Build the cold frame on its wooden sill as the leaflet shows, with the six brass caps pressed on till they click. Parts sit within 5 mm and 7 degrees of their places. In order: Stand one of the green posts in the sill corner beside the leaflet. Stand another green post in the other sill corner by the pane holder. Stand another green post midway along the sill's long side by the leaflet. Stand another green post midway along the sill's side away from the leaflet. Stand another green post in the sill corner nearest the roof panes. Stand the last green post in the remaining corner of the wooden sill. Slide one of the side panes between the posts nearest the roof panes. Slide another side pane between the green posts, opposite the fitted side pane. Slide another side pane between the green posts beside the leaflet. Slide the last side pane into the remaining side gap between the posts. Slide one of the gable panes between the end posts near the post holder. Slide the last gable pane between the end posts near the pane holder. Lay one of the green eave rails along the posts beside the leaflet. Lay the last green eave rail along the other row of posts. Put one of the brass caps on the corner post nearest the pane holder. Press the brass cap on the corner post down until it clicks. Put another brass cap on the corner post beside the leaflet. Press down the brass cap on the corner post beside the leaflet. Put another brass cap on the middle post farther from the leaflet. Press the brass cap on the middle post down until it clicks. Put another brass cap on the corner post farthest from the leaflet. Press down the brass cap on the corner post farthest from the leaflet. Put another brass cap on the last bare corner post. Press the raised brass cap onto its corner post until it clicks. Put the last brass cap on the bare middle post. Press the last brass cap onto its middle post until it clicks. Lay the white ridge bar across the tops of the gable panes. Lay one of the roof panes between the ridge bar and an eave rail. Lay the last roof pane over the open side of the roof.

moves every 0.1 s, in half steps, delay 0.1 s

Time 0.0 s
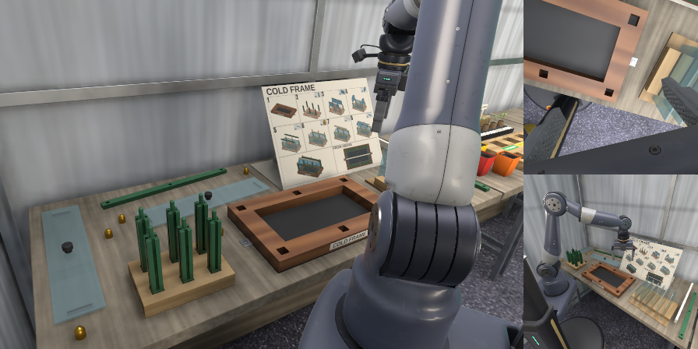C527 R578564454500600500543500590110e562478376

hold
B500498496
B498494486
R500500500 B496488473
B494482460
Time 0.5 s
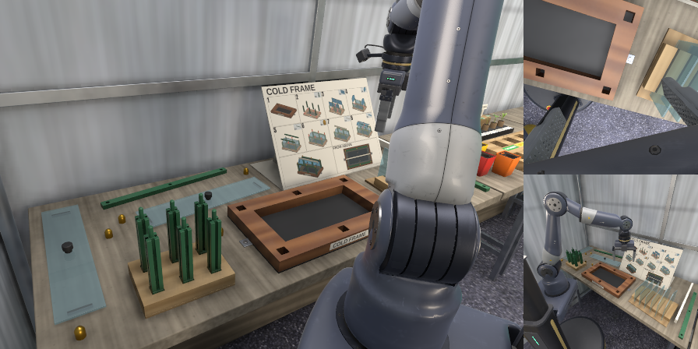C527 R585564455500600501546499589110e565478378

B493477448
B492473439
B491470432
B489468427
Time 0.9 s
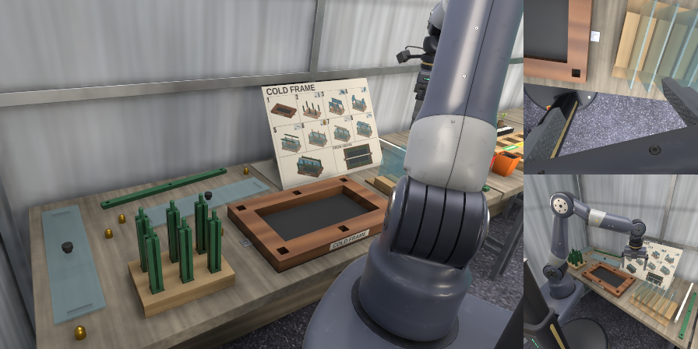C527 R614564459500600500561500579110e581478386

B489468426
B489468427
B490470432
B491473437
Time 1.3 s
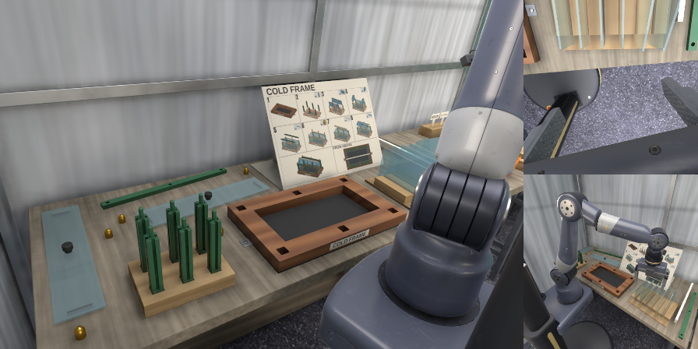C527 R650564457500600500577500564110e602478393

B492476445
B494481456
B496486468
B498492481
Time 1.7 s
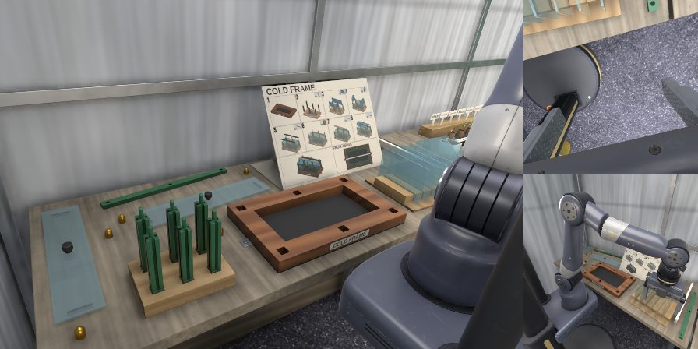C527 R673564451500600500585500552110e616478394

hold
hold
B500500500
E513498
